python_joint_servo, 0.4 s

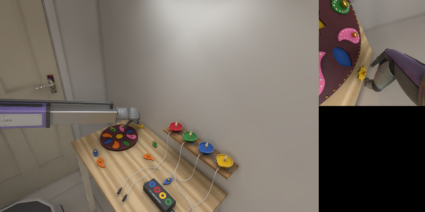R joints 16 77 294 50 -60 -130, 893 -110 47, 57 -7 -82, 13 99 0, 21, tips 15 20 122, 15 75 123, 6 36 87, -8 31 79, -18 32 71. Torso joints 690. Base. Camera 293 -934 825, 59 61 -53, 75 -66 8
arm.servo_j([0.278, 1.351, 0.294, 0.870, -1.052, -2.265])
arm.gripper.move(0.021)
arm.move_thumb(0.015, 0.020, 0.122)
arm.move_index(0.015, 0.075, 0.123)
arm.move_middle(0.006, 0.036, 0.087)
arm.move_ring(-0.008, 0.031, 0.079)
arm.move_little(-0.018, 0.032, 0.071)
torso.move(0.690)
base.move(0.000, 0.000, 0.000)

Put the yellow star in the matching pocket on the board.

arm.servo_j([0.275, 1.332, 0.307, 0.882, -1.034, -2.286])
arm.gripper.move(0.008)
arm.move_thumb(0.015, 0.029, 0.122)
arm.move_index(0.015, 0.065, 0.122)
arm.move_ring(-0.008, 0.031, 0.078)
arm.move_little(-0.018, 0.033, 0.070)
